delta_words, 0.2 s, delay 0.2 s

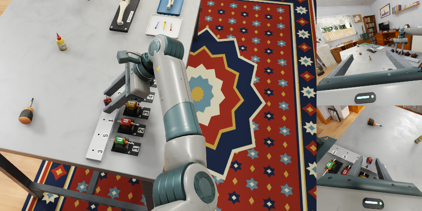R -170 744 499, -66 75 -5, -7 0 100, 50. L -605 527 447, 69 7 72, 71 8 -70, 128. Camera 1585, -3 84 54, 100 3 0

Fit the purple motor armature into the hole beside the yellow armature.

R right 35 up 46 away 3 tipaway 0 L right 0 tipaway 0
